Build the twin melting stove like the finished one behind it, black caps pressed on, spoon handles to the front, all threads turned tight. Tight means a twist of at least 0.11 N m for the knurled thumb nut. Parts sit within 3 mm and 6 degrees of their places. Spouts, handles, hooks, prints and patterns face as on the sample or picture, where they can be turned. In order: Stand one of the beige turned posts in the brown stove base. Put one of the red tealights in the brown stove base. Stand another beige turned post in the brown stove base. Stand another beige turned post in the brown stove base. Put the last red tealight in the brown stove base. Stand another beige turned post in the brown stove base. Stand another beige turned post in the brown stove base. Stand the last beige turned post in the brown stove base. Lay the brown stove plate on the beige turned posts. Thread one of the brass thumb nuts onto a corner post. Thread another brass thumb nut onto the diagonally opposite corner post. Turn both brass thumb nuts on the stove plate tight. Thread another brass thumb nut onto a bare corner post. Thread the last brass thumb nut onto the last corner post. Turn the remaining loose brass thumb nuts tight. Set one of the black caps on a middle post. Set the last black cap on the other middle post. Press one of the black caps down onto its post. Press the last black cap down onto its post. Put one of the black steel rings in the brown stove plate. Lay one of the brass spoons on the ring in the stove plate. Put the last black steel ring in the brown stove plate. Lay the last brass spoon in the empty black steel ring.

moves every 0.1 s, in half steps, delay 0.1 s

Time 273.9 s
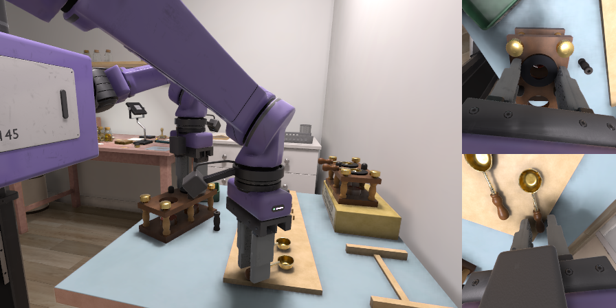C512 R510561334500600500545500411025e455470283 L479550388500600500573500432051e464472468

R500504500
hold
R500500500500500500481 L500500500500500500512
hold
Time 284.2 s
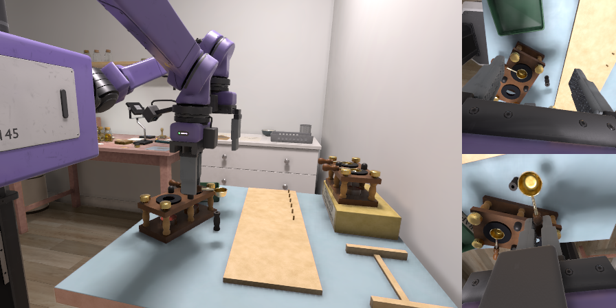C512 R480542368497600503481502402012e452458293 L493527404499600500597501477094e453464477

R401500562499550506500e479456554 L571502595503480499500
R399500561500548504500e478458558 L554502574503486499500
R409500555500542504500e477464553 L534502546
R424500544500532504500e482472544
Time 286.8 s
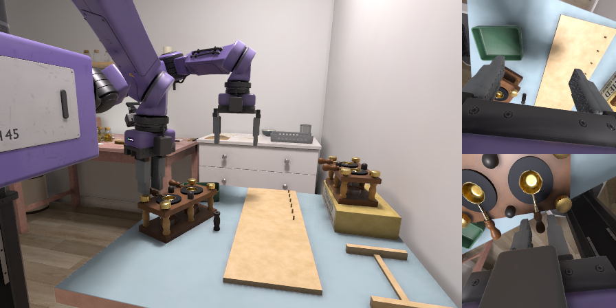C512 R458546382494600504446500416034e448449308 L505528421500600500599500488094e449470483

R494386462497500497530e454454441
R490400431495500496500e449458421
R485434398e447470400
R483462375495500496500e445482386
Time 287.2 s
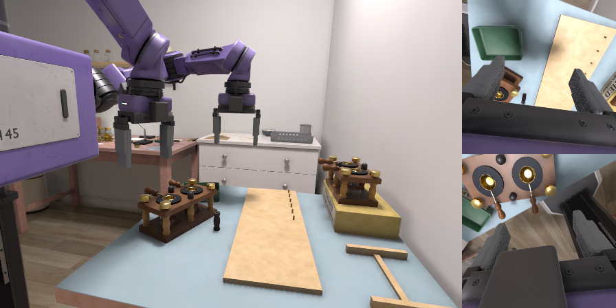C512 R457529377496600504446501416094e441442300 L505528421500600500599500488094e449470483

R482486364e444496379
R482498359495500496500e438506376
R481504361e433516378
R481508370495500496500e432524385
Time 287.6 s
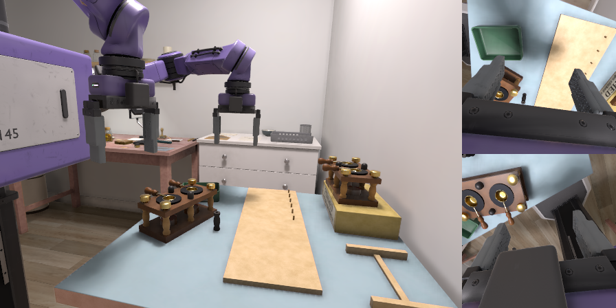C512 R455524358498600502446501416094e432440281 L505528421500600500599500488094e449470483

R483516393e445528409
R488522422e461526436
R492520455e481518465
hold
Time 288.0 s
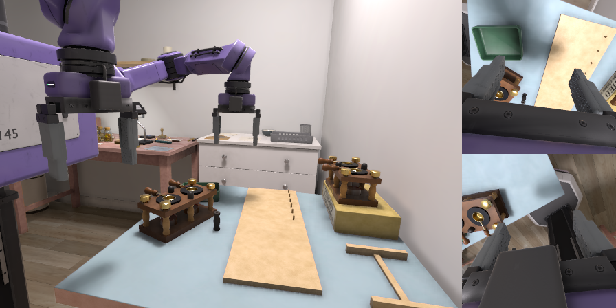C512 R452526339500600501446501416094e423444265 L505528421500600500599500488094e449470483

hold
R499502497
hold
hold
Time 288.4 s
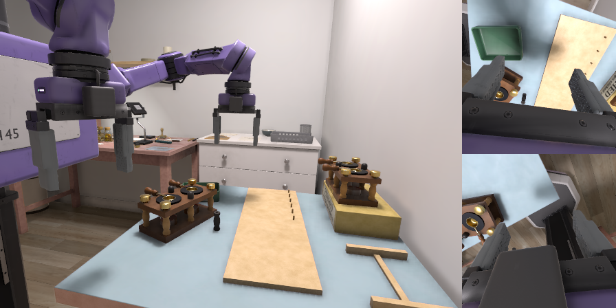C512 R452527337500600500446500416094e422446263 L505528421500600500599500488094e449470483

hold
hold
hold
hold
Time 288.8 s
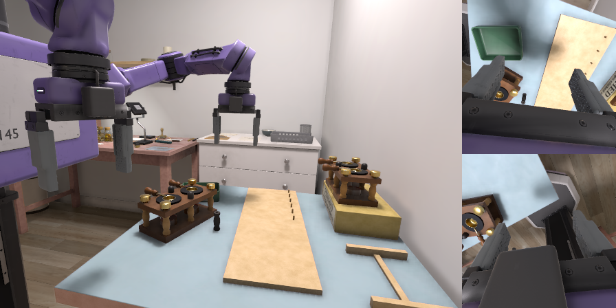C512 R452527337500600500446500416094e422446263 L505528421500600500599500488094e449470483

hold
hold
hold
hold
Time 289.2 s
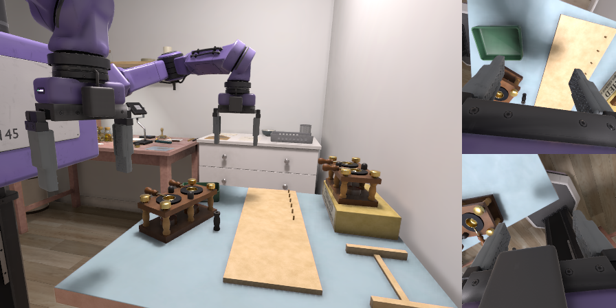C512 R452527337500600500446500416094e422445263 L505528421500600500599500488094e449470483

done
